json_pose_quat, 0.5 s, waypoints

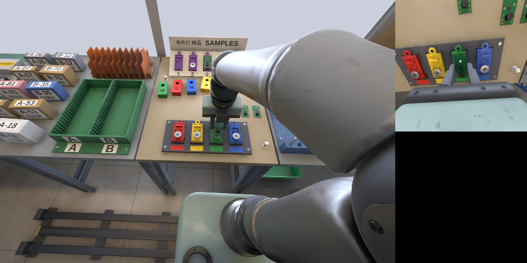R 324 98 56, 0 0 -100, 1 -100 0, 29. Camera 2 153 513, 54 3 -84, 5 -100 0
{"arm": {"position": [0.324, 0.098, 0.056], "rotation": [0.002, 1.000, 0.003, 0.002], "gripper": 0.029}}

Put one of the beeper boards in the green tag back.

{"arm": {"position": [0.320, 0.101, 0.051], "rotation": [-0.001, 1.000, 0.007, -0.002], "gripper": 0.025}}
